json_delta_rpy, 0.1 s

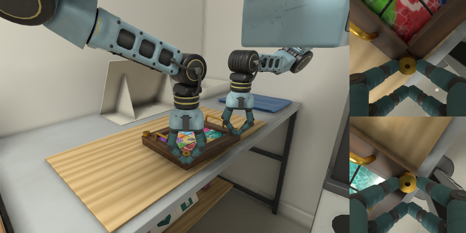R 211 -104 55, 0 0 -100, -86 -51 0, 18, tips 18 -17 130, 19 17 131, -19 5 127, -19 -5 127. L 226 134 56, 0 0 -100, -78 -62 0, 18, tips 19 16 131, 19 -17 131, -19 -5 127, -19 6 127. Base. Camera -76 490 332, 65 -68 -34, -72 -69 -1

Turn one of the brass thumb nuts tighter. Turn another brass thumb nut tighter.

{"right": {"position": {"x": 0.4, "y": 0.1, "z": 0.0}, "rotation": {"roll": -0.1, "pitch": -0.2, "yaw": -1.4}, "grip": 0.02}, "left": {"position": {"x": -0.2, "y": -0.4, "z": -0.8}, "rotation": {"roll": 0.4, "pitch": -0.3, "yaw": -1.3}, "grip": 0.02, "index": {"index_x": 1.0, "index_y": -1.0, "index_z": 1.0}, "ring": {"ring_x": 0.0, "ring_y": 1.2, "ring_z": 1.2}}}
